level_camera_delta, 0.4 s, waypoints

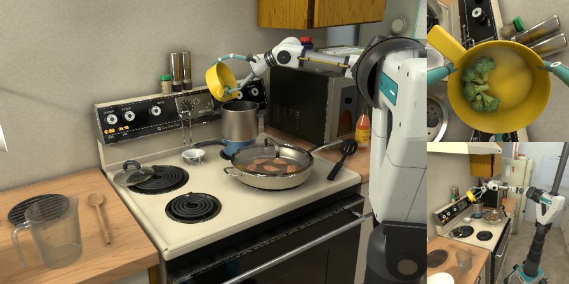R 27 304 1409, -81 45 38, 15 -47 87, 143, tips 0 -75 200, 67 41 200, -68 41 199. Base. Camera 601, -2 37 93, 100 4 0

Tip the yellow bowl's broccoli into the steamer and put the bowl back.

R513500493514500534485t500520502i467485502m535485502 B500500500
